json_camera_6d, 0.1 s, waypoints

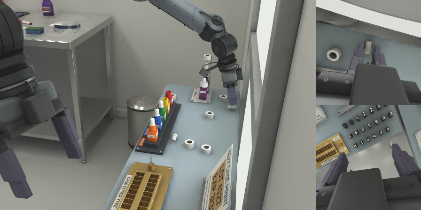R -162 95 498, 29 91 28, -49 39 -78, 94. L 277 -20 1226, 24 88 42, -15 46 -88, 21. Base. Camera 586, 1 -89 -46
{"right": {"position": [-0.162, 0.095, 0.498], "rotation": [0.822, -0.088, -0.562, -0.489, 0.395, -0.778], "gripper": 0.094}, "left": {"position": [0.277, -0.020, 1.226], "rotation": [0.959, -0.145, -0.243, -0.153, 0.457, -0.876], "gripper": 0.021}, "base": [0.000, 0.000, 0.000]}

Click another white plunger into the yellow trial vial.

{"right": {"position": [-0.163, 0.095, 0.498], "rotation": [0.822, -0.088, -0.562, -0.489, 0.395, -0.778], "gripper": 0.094}, "left": {"position": [0.277, -0.015, 1.228], "rotation": [0.955, -0.160, -0.250, -0.153, 0.455, -0.877], "gripper": 0.021}, "base": [0.000, 0.000, 0.000]}
